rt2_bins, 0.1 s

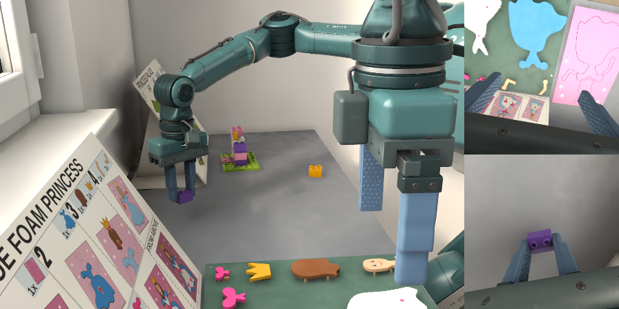R 542 -160 72, 1 0 -100, 76 65 1, 31. L 287 384 269, 0 0 -100, 0 100 0, 110. Base. Camera 396 748 461, 4 -95 -32, -100 -3 -4

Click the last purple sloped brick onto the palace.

0 123 109 132 127 128 121 255 128 128 128 128 128 128 0 128 128 128
